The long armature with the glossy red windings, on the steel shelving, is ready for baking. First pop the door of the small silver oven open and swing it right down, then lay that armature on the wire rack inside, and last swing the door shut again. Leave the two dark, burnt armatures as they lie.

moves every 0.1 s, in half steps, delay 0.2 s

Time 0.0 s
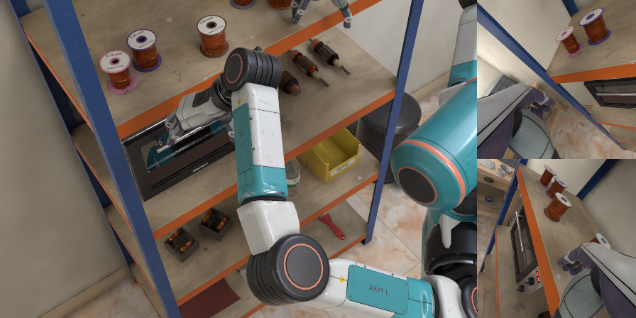C554 R528733517500600500402500519093t515490622i521603619m504605623r487605619l472601598e620728531 L467730438500600500598500481093t515510622i521397619m504395623r487394619l472398598e503712357

hold
R505498495500502500500 L500502502500502502500
R512498485500504500500 L497506506502504502500
R522496471500510500500 L494516511505510507500t500496500i500503501m500504500r500504500l500502501
R534494454500516498500 L491526519507516511500t500493500i500506502m500507500r500507500l500505503
R546496443498520498500 L488536527510520513500t500490500i500509503m500510500r500510500l500507504
R548502442498524498500 L486542530512524514500t500490500i500510503m500511500r500510500l500506503
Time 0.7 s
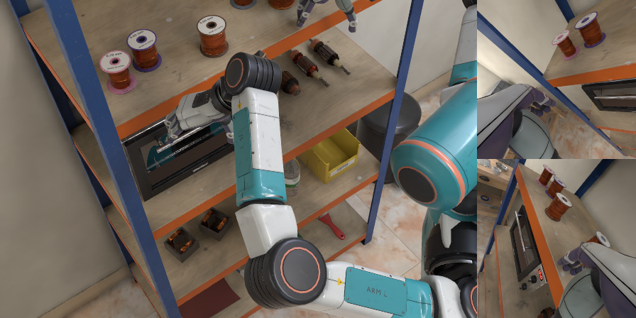C554 R534732510501600500404501528093t515490622i521603619m504605623r487605619l472602598e623726529 L465734442494600504596507472089t515504622i521401620m504400623r488400620l472402600e501715356

R542516455497526496500t500504500i500497501m500496500r500496500l500498501 L485544534512528516500t500489500i500511502m500511500r500511500l501507503
R531532476495528495500t500507500i500494502m500493500r500493500l500495503 L483544534514528516500t500489500i500511501m500511500r500511500l501508503
R519550496491530495500t500510500i500491503m500490500r500490500l500493504 L484542532514524514500t500490500i500511501m500511500r500511500l500509503
R510562513491530493500t500510500i500490503m500489500r500490500l500494503 L486538528513522512500t500493500i500510500m500511500r500511500l500509503
R508564519491528493500t500511500i500489502m500489500r500490500l501493503 L491528521509518507500t500494500i500510500m500511500r500511500l500510502
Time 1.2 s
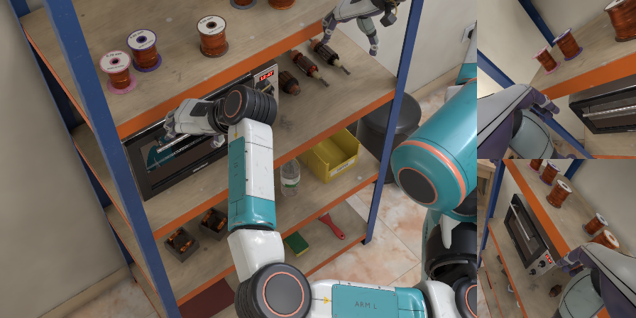C554 R543739502503600495414505551086t515497622i521598621m504598623r488598620l472597601e630725526 L460745451483597517585523453059t515490622i521416623m504416623r488416620l472413605e496728351

R506558517491526495500t500511500i500489501m500489500r500489500l501492503 L494516513507512505500t500495500i500509500m500505500r500505500l500509502
R504542513494520497500t500504500i500498500m500499500r500495500l500494502 L497506506t500494500i500504500m500505500r500505500l500508501e499506494
R505526509498512498500t501513499i500494501m500497500r500496500l500495502 L500502500t500493500i500503500m500504500r500504500l500502500e501500496
R503514504498506500500t500497500i500498500m500498500r500499500l500499500 Lt500501500i500503500m500502500l501502500e500500498
Rt500498500i500497500m500496500r500498500l500498501 Lt501490497i500509499m500505499
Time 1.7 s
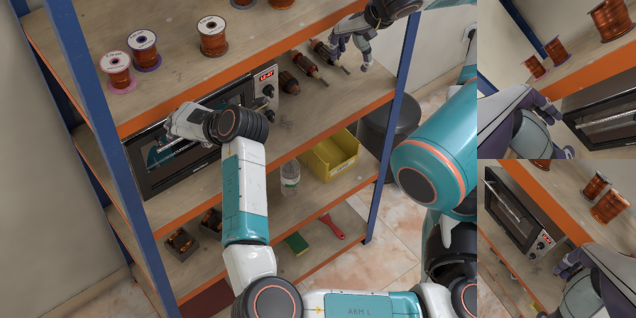C554 R544754506506599487427513567057t516514622i521584623m504587623r488585620l472586605e632729526 L459750455481595524579529446036t515480622i521428623m504428623r488428620l472425607e494732349

Rt499498500 Lt500498500i500501500m500501500
Rt500502500 Lt500497500i500499500m500501500l500501500
Rt500509499i500499500m500497499 Li500496500m500498500
Rt501519497i500492500m500494499 Lm500499500
R500500500t500499500i500501500m500501500 L502502500
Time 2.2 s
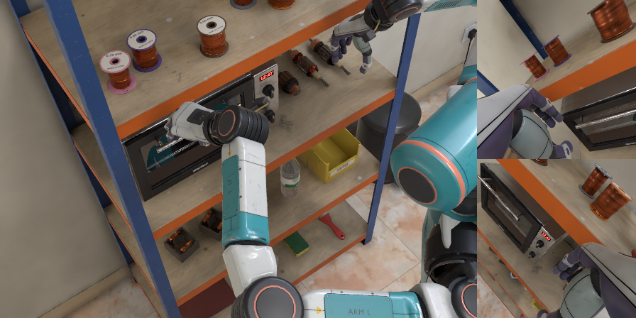C554 R544754506505599486427513567055t515513622i521583623m504583623r488584620l472585606e633729526 L459750455481595524579529447031t516476622i521430623m504430623r488429620l473427607e494733349

R500510500i500502500m500502501e505500493 L500512500e489550511
R500528500e510508485 L500528500e479600521
R498542498m500501500e510520485 L498544500e481616526
R500544500i500501500e508524487 L500546500e486612528
R508538501e512524485 L506538501e490602531
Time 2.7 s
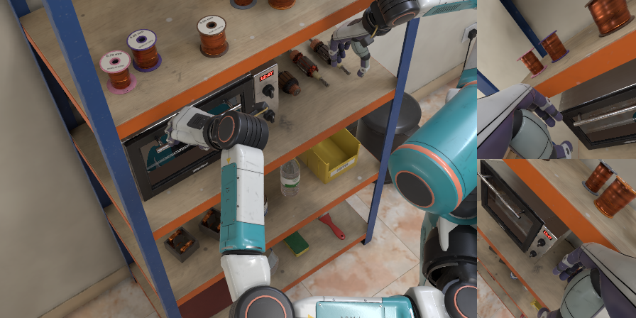C554 R543761506506599486427514567055t515512622i521582623m504583623r488584620l472585606e634732524 L458757455481595524579529446032t515476622i521429623m504429623r488429620l473427607e491750353

R506526499e508522487 L504524499e494584531
R498510498e501510490 L500510498500500500500e496560528
L496502497e500530516
Le500504500
hold
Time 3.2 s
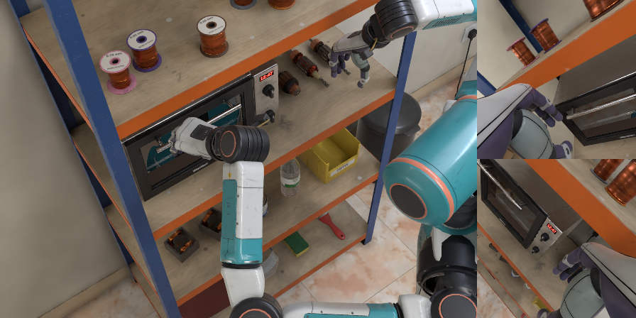C554 R544766506505599486427513567056t515512622i521583623m504583623r488584620l472585606e636736521 L458762455482595524579529446032t515476622i521429623m504429623r488429620l473427607e489770361

hold
L498504512501504504500
L499512520505508509500
L500522530508512513500
R500500498 L497530540510518517500
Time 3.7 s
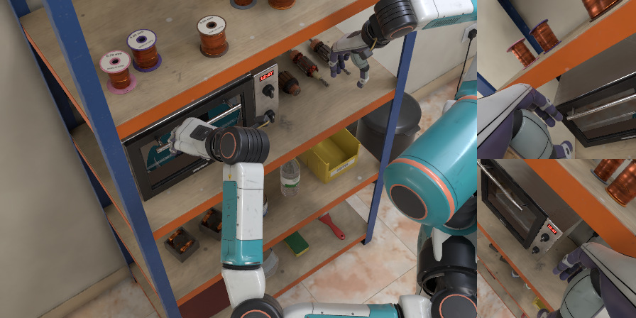C554 R544766506505599486427513567056t515512622i521583623m504583623r488584620l472585606e636736521 L458763457479594526577533445032t515476622i521429623m504429623r488429620l473427607e490771360

L494536548514520520500
L496538550515520522500
L498540550517522522500
L496540550518522520500
L492538547518520516500
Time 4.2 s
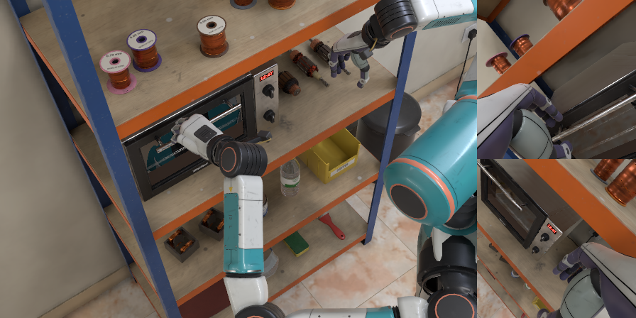C554 R544766506505599486427513567056t515512622i521583623m504583623r488584620l472585606e636736521 L457772470468585543557553437032t516476622i521429623m504429623r488429620l473427607e491784361

L490538545516516514500
L487538539511510509500
R502498500 L486534532505504505500t499498500m500501500r500503500l500505500
L486528526502502502500t499495500i500503500m500505500r500506500l500508500
L487524521t500492500i500507500m500508500r500506500l500508500
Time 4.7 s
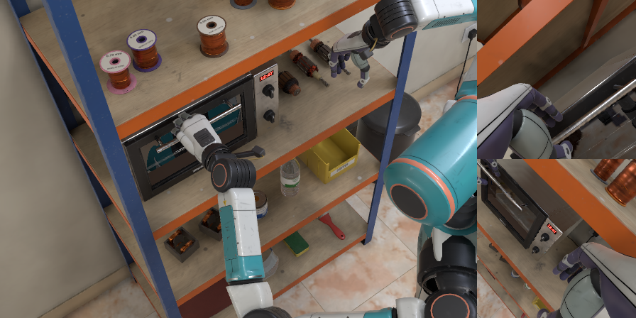C554 R544766506505599486427513567056t515512622i521583623m504583623r488584620l472585606e636736521 L453783483465575556542566438032t515476622i521429623m504429623r488429620l473428607e494794366

L492516513t500490500i500510500m500510500r500506500l500506500
L495510507t500496500i500504500m500505500r500506500
L497504504t500496500i500504500m500504500l500502500
Lt500497499i500501500m500501500
Lt501489496i500506499m500503499
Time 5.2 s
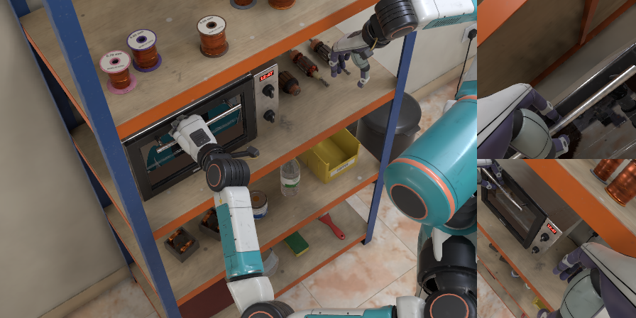C554 R544766506505599486427513567056t515512622i521583623m504583623r488584620l472585606e636736521 L451787486465575556542566438012t515466622i521438623m504440623r488439620l472437607e495796369

Lt500499500i500502500m500501500
Lt500497499i500503499m500502499
Lt499504502i500499500m500499500
R500504502500502500500 L502500498502500500500
R501510508500506500500 L505500495504500503500m500499501
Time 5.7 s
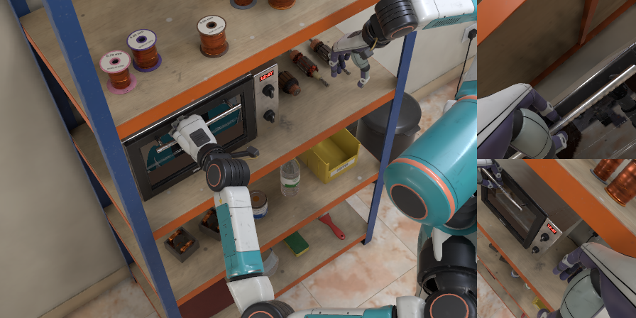C554 R544766506505599486427513567056t515512622i521583623m504583623r488584620l472585606e636736521 L451787486465575556542566438005t515461621i521442622m504442622r488440620l472438607e495796369

R500520518500512502500 L510504485508502503500
R498532528497520504500 L520510472513502506500
R497546536497528504500 L526516459519502511500l501502500
R496556544497532504500 L533524448526504514500
R494560548497534506500 L538536440530506514500l500502500
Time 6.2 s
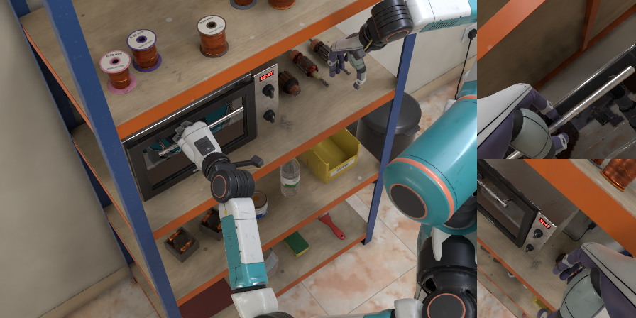C554 R543773512501599484438513578056t515512622i521583623m504583623r488584620l472585606e638736520 L454788481462567564537574444009t515464622i521439622m504441623r488440620l472437608e498805362

R494560550499536506500 L540544439532506516500
R496562550499536506500 L540548441534504519500
R494562548499536506500 L540556443534502521500
R494562548499536506500 L537564446534502521500l500499500
R494562550501536506500 L533570450534502521500
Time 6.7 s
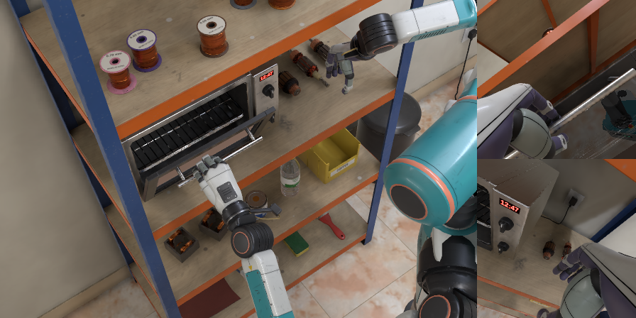C554 R541793527490598483470513595056t515512622i521583623m504583623r488584620l472585606e636736521 L466801464456534583519594471009t515464622i521440622m504441623r488440620l473439608e520834349

R494562550501536506500 L528578455532500520500
R494562550501536508500 L525584461532498520500
R494558550501536506500 L523590467531496522500
R492552549501536504500 L519594474532496520500t501497499i500497501m500501500
R491544551504536503500 L513596481532494518500t501492497i500499500m500502499
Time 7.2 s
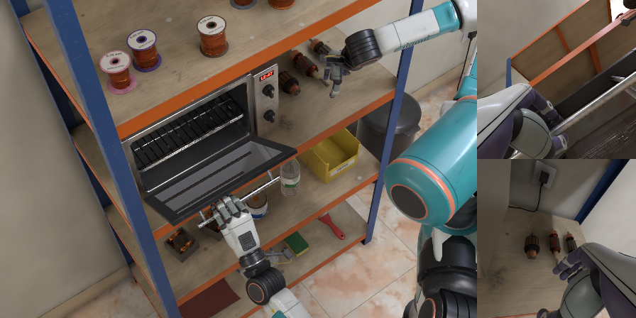C554 R538809541479597488503513599056t515512622i521583623m504583623r488584620l472585606e629739527 L473822453451499587499600501009t515464622i521440622m504441623r488440620l473438608e548850352

R491534555504536503500 L508598489530492518500t501491497i500501500
R491526557504536501500 L504590497528492518500m500502499r500504500l500504500
R489520557504536499500 L502574500523492513500t500506502m500498501r500500499l500501500
R489518557504536497500 L500552502515494508500t499509503r500499500l500499500e459478551
R489516557504534497500 L500528502509498505500t499509503r500498500l500498500e464480528
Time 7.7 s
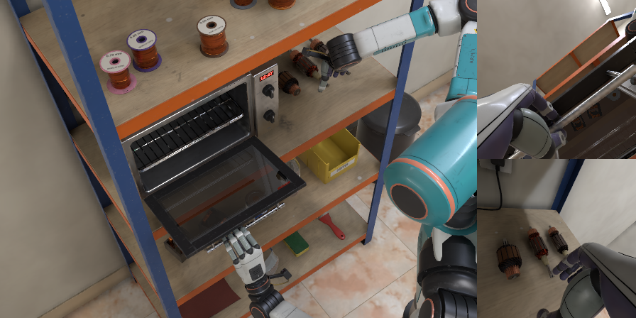C554 R535818558477597499537510592056t515512622i521583623m504583623r488584620l472585606e618749534 L475845451448470580483595525005t515461621i521440622m504442623r488441619l473440608e549850370

R489514557504534497500 L498512500t500505501m500499500e480490514
R489516557504536497500 Lt500500499e494498503
R488516559504536499500 Lt500498499
R488518559504536497500
R489516555504534497500
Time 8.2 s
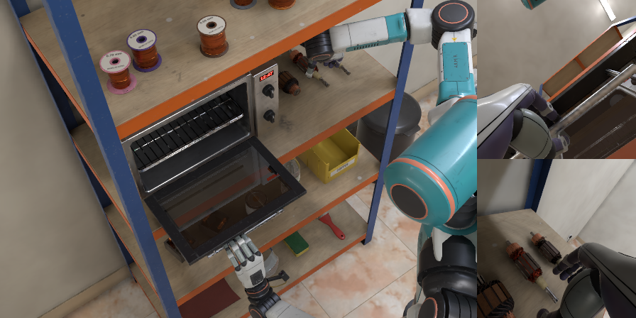C554 R532822573480598509564506577056t515512622i521583623m504583623r488584620l472585606e606764539 L475847451448467579481594527011t515466622i521441622m504440623r488440619l473438608e544847374

R490514549504530497500 Lt500499500
R491510537504522499500
R495506524502514498500
R498502512502508498500
R499500504
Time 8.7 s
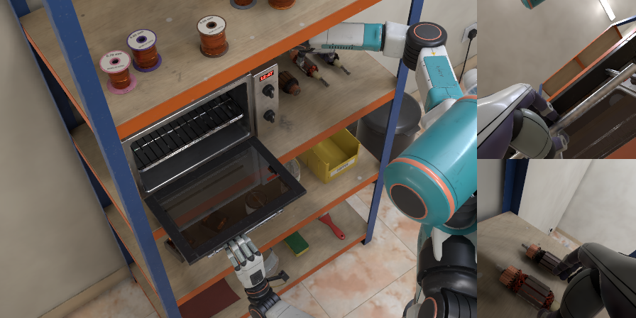C554 R530826585487598515581502558056t515512622i521583623m504583623r488584620l472585606e594779539 L475847451448467579482594527009t515465622i521441622m504440623r488440619l473438608e544847374

hold
hold
hold
hold
R497506504
R495514509
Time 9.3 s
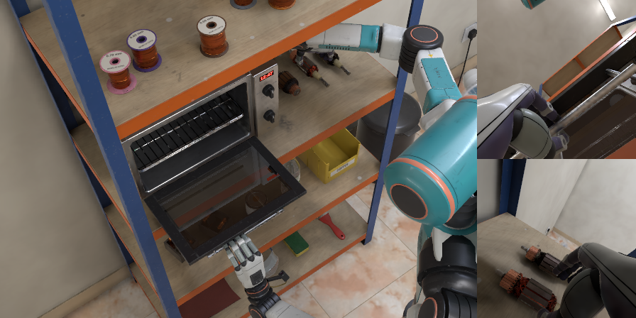C554 R530826586487598516582501557056t515512622i521583623m504583623r488584620l472585606e594780539 L475847451448467579482594527009t515465622i521441622m504440623r488440619l473438608e544847374

R490524517
R487532521500502500500
R488536517
R493534509
R497530504
